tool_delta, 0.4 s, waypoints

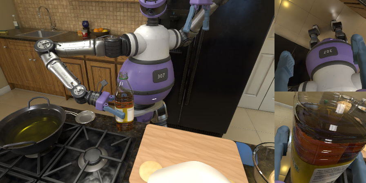R -42 420 565, 97 17 -20, -20 0 -98, 100. L 252 117 719, 0 100 0, -87 0 -49, 100. Camera 1446, 1 51 86, 100 -2 0

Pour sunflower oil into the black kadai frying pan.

R501501506500499499500 L500500500
